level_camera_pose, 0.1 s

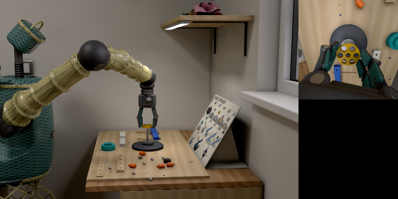R -10 384 1869, 1 100 0, -98 1 21, 59. Camera 519, 0 14 99, 100 1 0
R497596717501600500402501521059

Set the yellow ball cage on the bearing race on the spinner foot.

R497597717501600500402501521054
